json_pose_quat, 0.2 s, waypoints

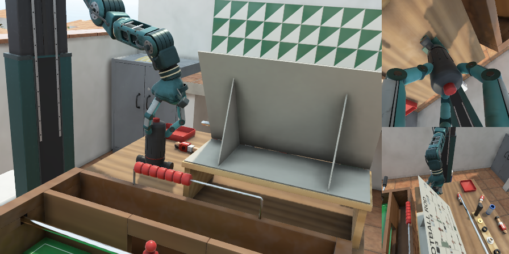R 593 -76 131, -23 -17 -96, -78 -56 28, 50, tips 0 -34 152, 28 16 152, -29 17 152. Camera 1301 -855 480, -57 76 -31, 79 62 6
{"arm": {"position": [0.593, -0.076, 0.131], "rotation": [0.128, 0.882, -0.450, -0.065], "gripper": 0.050, "thumb": [0.000, -0.034, 0.152], "index": [0.028, 0.016, 0.152], "middle": [-0.029, 0.017, 0.152]}}

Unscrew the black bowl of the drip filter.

{"arm": {"position": [0.592, -0.074, 0.133], "rotation": [0.138, 0.934, -0.326, -0.051], "gripper": 0.035, "thumb": [0.000, -0.011, 0.143], "index": [0.001, 0.001, 0.138], "middle": [-0.002, 0.001, 0.138]}}
